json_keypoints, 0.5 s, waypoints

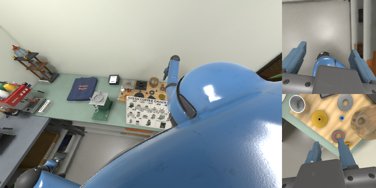R 447 -649 1019, -1 17 -99, 100 6 0, 38. L 375 386 1001, 29 18 -94, 50 -86 -1, 94. Base. Head -38 55. Camera 86 -45 1717, 45 -35 -82, -62 -79 0
{"right": {"points": [448.5, -669.2, 1137.4, 418.1, -650.4, 1019.2, 476.4, -646.9, 1019.2]}, "left": {"points": [339.8, 365.1, 1114.2, 403.5, 337.0, 1001.0, 346.3, 435.6, 1001.7]}, "base": [0.0, 0.0, 0.000], "head": [-0.663, 0.960]}

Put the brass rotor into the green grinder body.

{"right": {"points": [430.2, -646.4, 1124.8, 394.8, -623.6, 1008.7, 453.0, -618.7, 1006.6]}, "left": {"points": [340.2, 365.5, 1113.9, 403.9, 337.4, 1000.7, 346.7, 436.0, 1001.4]}, "base": [-0.1, -0.3, 0.000]}
